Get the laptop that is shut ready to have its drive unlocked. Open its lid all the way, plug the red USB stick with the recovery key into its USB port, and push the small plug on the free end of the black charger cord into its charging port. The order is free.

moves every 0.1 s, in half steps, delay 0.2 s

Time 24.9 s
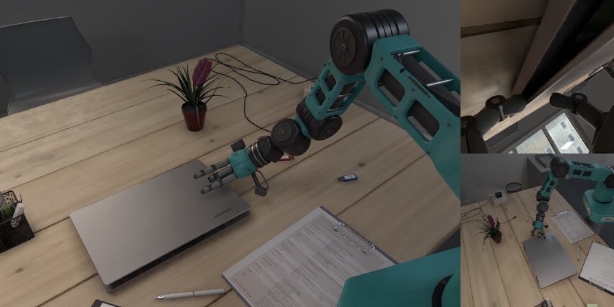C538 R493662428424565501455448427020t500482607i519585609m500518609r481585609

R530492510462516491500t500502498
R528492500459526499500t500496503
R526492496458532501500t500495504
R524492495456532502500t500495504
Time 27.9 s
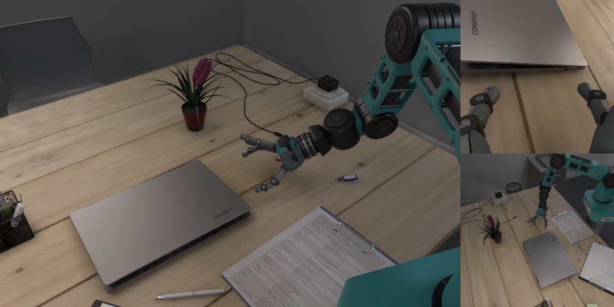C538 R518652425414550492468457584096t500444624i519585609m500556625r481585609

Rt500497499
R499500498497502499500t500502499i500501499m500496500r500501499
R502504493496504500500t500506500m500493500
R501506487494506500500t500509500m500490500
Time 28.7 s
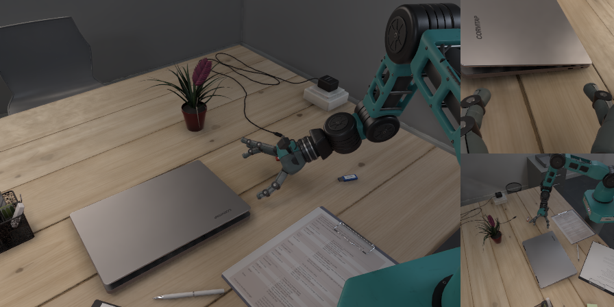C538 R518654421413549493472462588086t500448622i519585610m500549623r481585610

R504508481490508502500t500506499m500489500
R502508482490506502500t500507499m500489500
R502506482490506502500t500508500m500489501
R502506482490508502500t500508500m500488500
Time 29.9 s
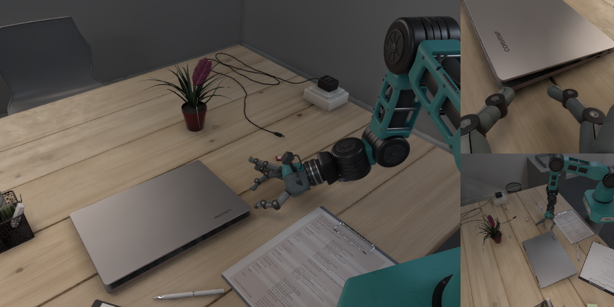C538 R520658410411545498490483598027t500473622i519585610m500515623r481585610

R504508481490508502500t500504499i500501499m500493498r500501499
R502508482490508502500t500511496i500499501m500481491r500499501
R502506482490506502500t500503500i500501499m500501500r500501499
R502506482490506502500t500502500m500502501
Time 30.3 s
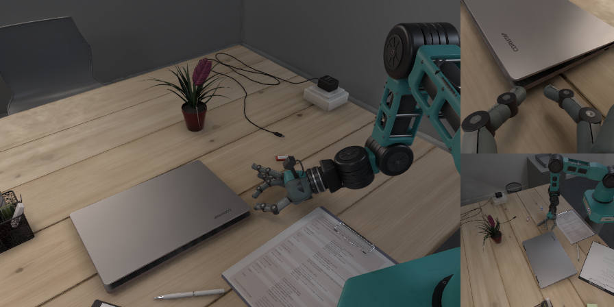C538 R520660406410544500494489599013t500482622i519585610m500510622r481585610

R502508482490508502500t500500501i500502498m500510504r500502498
R502508484492508501500
R501506487492506501500i500503497r500503497
R501504491
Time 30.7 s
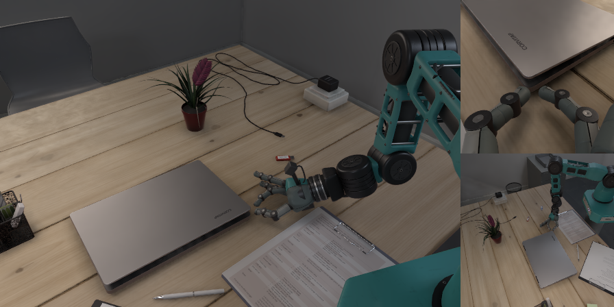C538 R521661402410543502501498600010t500485621i519584610m500511623r481584610

R500502496
hold
hold
hold
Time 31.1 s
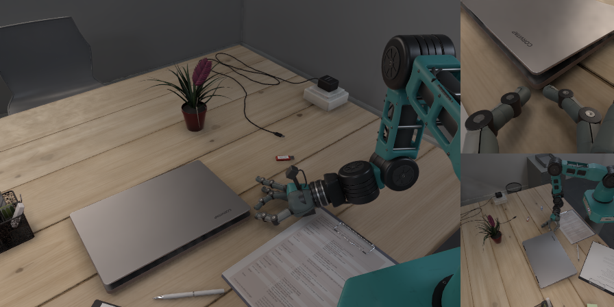C538 R521662401409542502502500600011t500486621i519584610m500512623r481584610

hold
R486500503
R471502507
R468502506
R472502505
R479500502
R486500501
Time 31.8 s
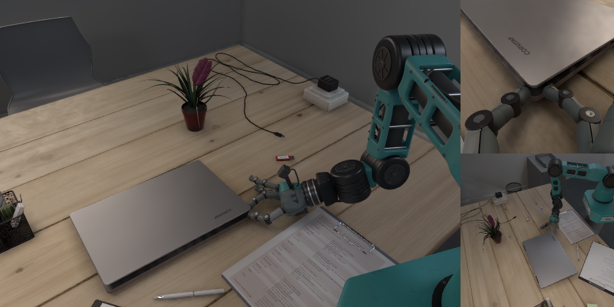C538 R515662402409542502502500600011t500486621i519584610m500512623r481584610

Rt500500501
hold
hold
Rm500501500
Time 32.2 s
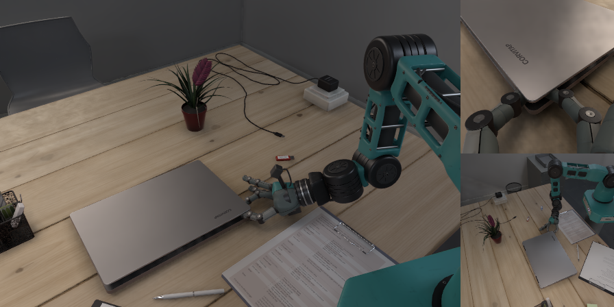C538 R513662402409542502502500600012t500486622i519584610m500512623r481584610

hold
R498500501504498500500
R498500501511494500500
R498498501517492500500t500501500
R499498503525490499500
R499498503530488499500t500501500
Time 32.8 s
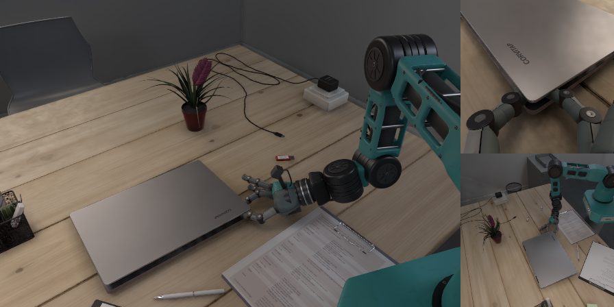C538 R513662402409542502497491600013t500485622i519584610m500513623r481584610

R499498503532486498500
R498498501532486498500
R498498501532486498500
R496498501533484498500m500500501
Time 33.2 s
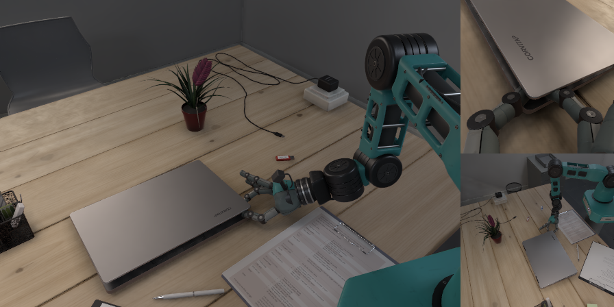C538 R513662402409542502489473596011t500487622i519584610m500513623r481584610

R496498500533484498500
R497496497532484498500t500497501m500501501
R497496499532486498500
R497496499532486498500t500495502m500503501
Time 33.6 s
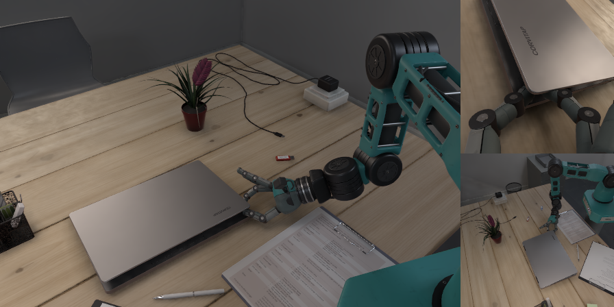C538 R513661403409542501478451584006t500489621i519584610m500510623r481584610

R499496498530486499500t500494502m500505501
R499498496522490500500t500493502
R499498498515492501500t500493502m500508502
Rt500492502m500509502
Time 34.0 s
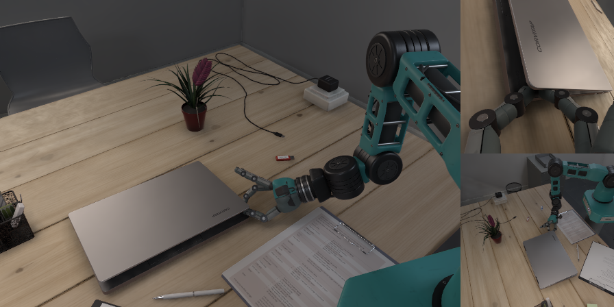C538 R513661403410543502472438573003t500489621i519584610m500508622r481584610

R497500499504498500500t500492502m500511503
Rt500492502m500512503
Rt500491502m500513503
Rt500490503m500515504
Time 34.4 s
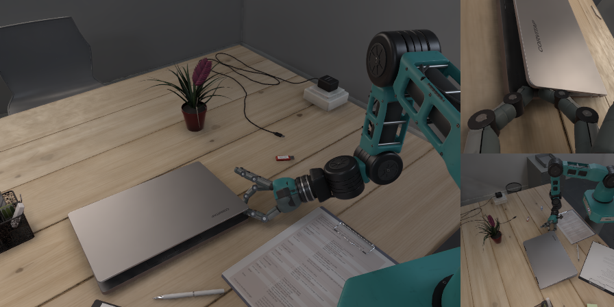C538 R513661403409542502471435570004t500489621i519585610m500508621r481585610

R504502505497498499500t500485502m500520503
R508502510492498497500t500480502m500525503
R505502513483498496500t500478502m500527502
R498502511476494494500t500478503m500525502
R492506507469492493500t500481502m500503500
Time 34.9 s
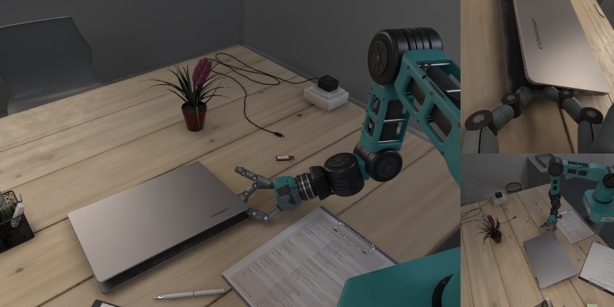C538 R514660405410544498469441574027t500483620i519585610m500524624r481585610

R489508504467492491500t500483502m500491500
R487508505467494491500m500488499
R485506506467494491500m500491499
R484506504467494491500t500489502
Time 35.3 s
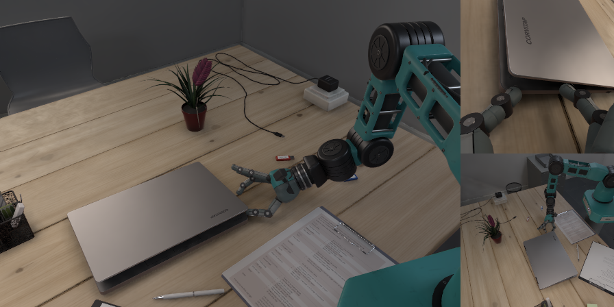C538 R513661406413546482462462584035t500475621i519585610m500525624r481585610

R486506503469494493500t500492502
R485506499477494496500t500496502
R483504496484496498500t500500501
R482502492491500499500t500503501
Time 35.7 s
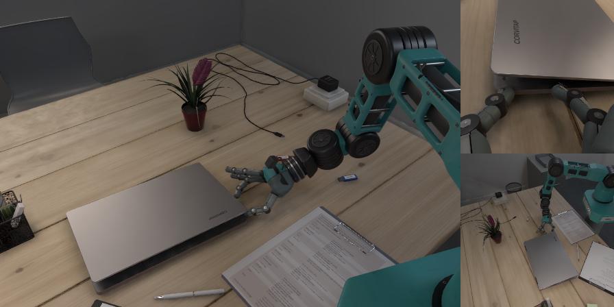C538 R511662408417545468456482588038t500467623i519585610m500521623r481585610

R480502488t500506500
Rt500508500
Rt500509500
Rt500510499
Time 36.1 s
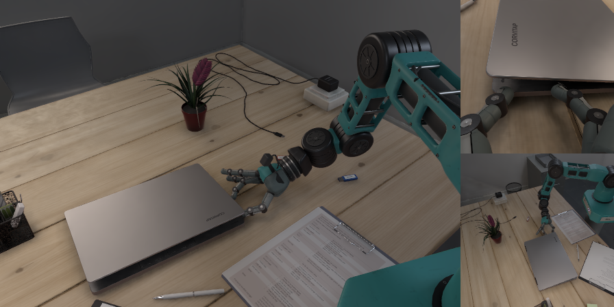C538 R508661406418545465455486588035t500471623i519585609m500520623r481585609

Rt500509499
Rt500508499
hold
hold
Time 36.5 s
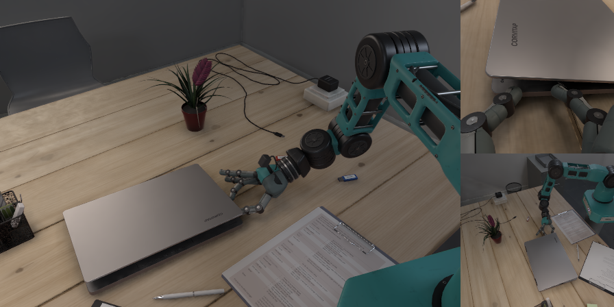C538 R508662406417545466456486589027t500479622i519585609m500520623r481585609

R502500499494502500500
R504500499487502501500
R508500499483502500500t500499500
R508500499481502501500t500497500
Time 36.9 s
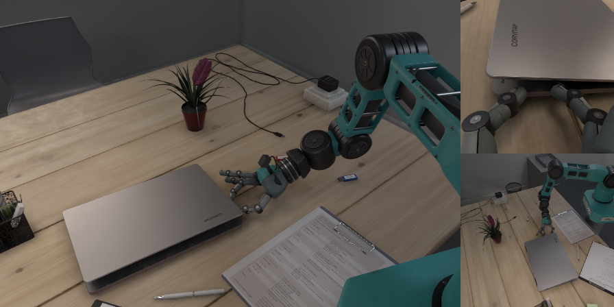C538 R508662406417543464456490589024t500482622i519585609m500520623r481585609

R503500497486502501500
R496500495492502501500
R490500495
R486500492
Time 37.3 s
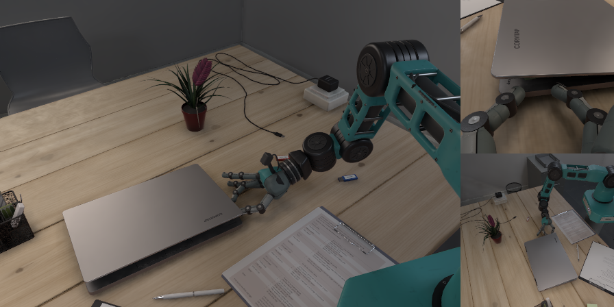C538 R508662405416538461458500591026t500479622i519585609m500520623r481586609

R486500492
R489500494
hold
hold
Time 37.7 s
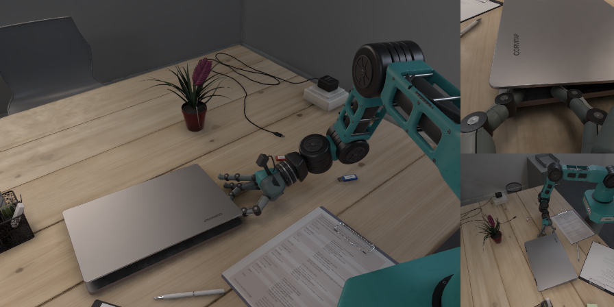C538 R506662404416538461458500591027t500479622i519586609m500520623r481586609

hold
R497500497502502499500
R492500495504502500500
R492500495505504502500
R492500495505504502500
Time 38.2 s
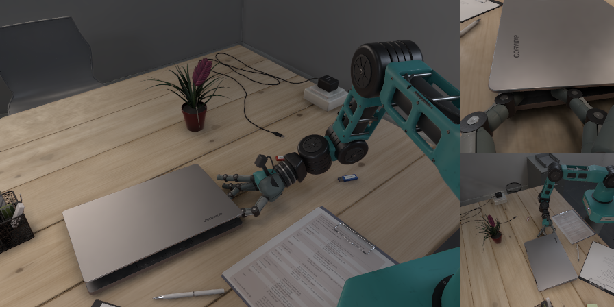C538 R505662403416539463459498591027t500479622i519586609m500520623r481586609

hold
hold
hold
R497496497539496513500t500498500m500501500
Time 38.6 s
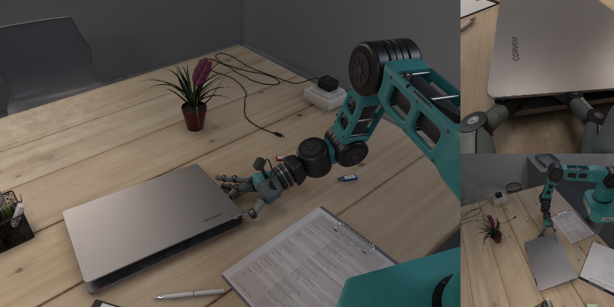C538 R504662403415539465461496592027t500479622i519586609m500521623r481586609

R496496495575494522500t500494500m500505501
R497498497573494521500t500490500m500510500
R497504497553496516500t500484500i500501499m500513500r500501499
R495504498539498513500t500478501m500517500
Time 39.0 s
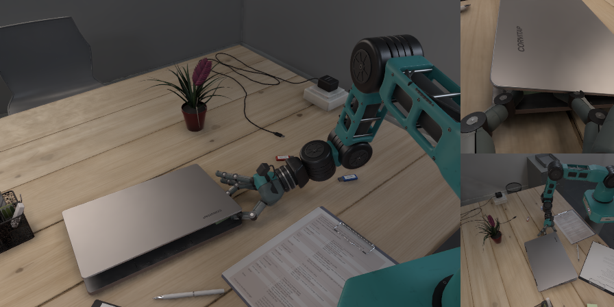C538 R504661403410539478462459583027t500480620i519586609m500523623r481586609

R496504500533498509500t500475501m500518500
R496504501529496508500t500473501m500517500
R498502501526496507500t500472500m500517499
R498502501524498506500t500471500m500517500
